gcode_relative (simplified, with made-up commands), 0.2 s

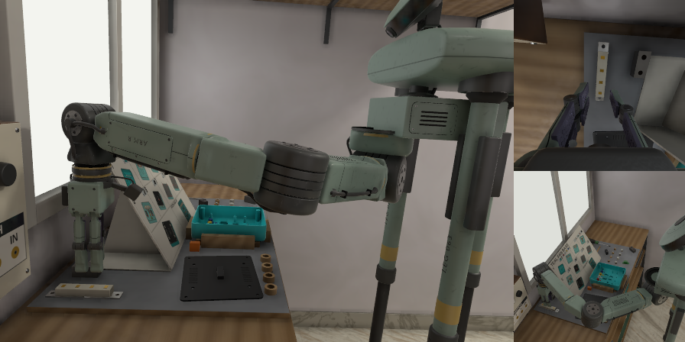R 798 145 853, 0 1 -100, 7 -100 -1, 36. Base. Camera 536 751 1144, -5 -98 -19, -100 4 6

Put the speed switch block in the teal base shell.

G91 G1 X12.8 Y1.1 Z-21.0 A-0.5 B0.4 C-2.2 S35.5
